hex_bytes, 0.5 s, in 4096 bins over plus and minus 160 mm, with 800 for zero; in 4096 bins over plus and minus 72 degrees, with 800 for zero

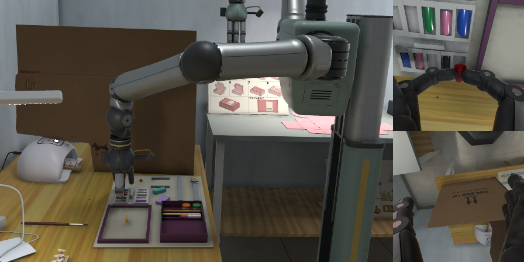R 143 132 1674, 0 100 0, -2 0 -100, 126, tips 0 -75 145, 23 74 147, 0 74 147, -23 74 147. L -200 532 1212, 0 100 4, 6 4 -100, 6, tips 0 14 128, 23 -91 138, 0 -10 131, -23 -96 135. Base. Camera 565, 1 27 96, 100 -3 0

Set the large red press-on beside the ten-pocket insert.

8008008008008008000008008008008008008008008008008008008007F47F38AF80080380FFFF800800800800800800800800800800800800800800800
